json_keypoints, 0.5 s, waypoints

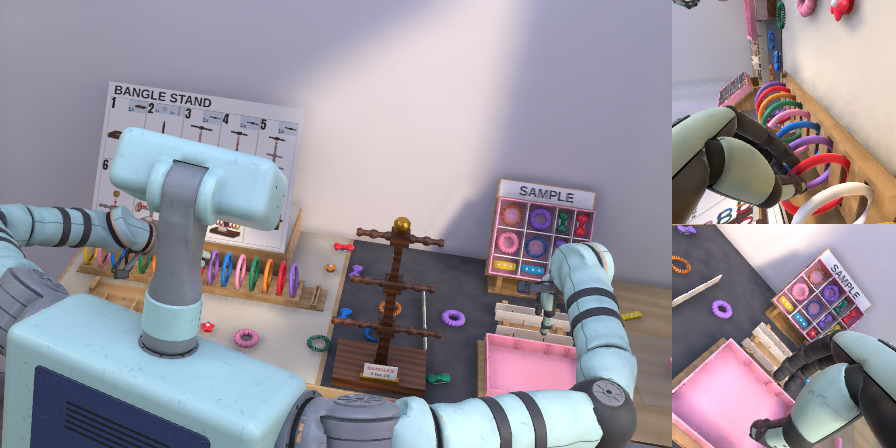R 654 -358 934, 0 0 -100, 96 28 0, 38, tips 12 14 104, 18 65 106, 3 65 105. L 651 330 798, 71 8 -70, -20 98 -10, 4, tips 13 -32 104, 18 -48 105, 3 -48 105. Base. Camera -542 -430 1801, 79 31 -53, 41 -91 9
{"right": {"points": [653.8, -358.0, 1054.3, 625.9, -366.5, 934.3, 681.8, -350.2, 934.3], "thumb": [12.2, 14.0, 104.4], "index": [18.1, 64.8, 105.7], "middle": [3.3, 64.8, 105.1]}, "left": {"points": [565.9, 321.2, 882.4, 648.9, 341.9, 797.3, 653.6, 318.6, 799.6], "thumb": [12.6, -31.7, 104.4], "index": [17.9, -48.3, 104.8], "middle": [3.1, -48.1, 105.3]}, "base": [0.0, 0.0, 0.000]}

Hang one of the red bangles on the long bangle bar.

{"right": {"points": [653.9, -358.5, 1054.1, 625.7, -367.1, 934.2, 681.7, -350.8, 934.0], "thumb": [12.3, 13.7, 104.4], "index": [17.4, 65.6, 105.7], "middle": [3.4, 64.9, 105.1]}, "left": {"points": [551.8, 317.8, 917.9, 635.2, 336.6, 833.2, 639.0, 317.1, 834.9], "thumb": [13.3, -39.1, 102.3], "index": [17.8, -44.0, 103.7], "middle": [3.0, -45.5, 104.1]}, "base": [-0.1, -0.2, 0.000]}
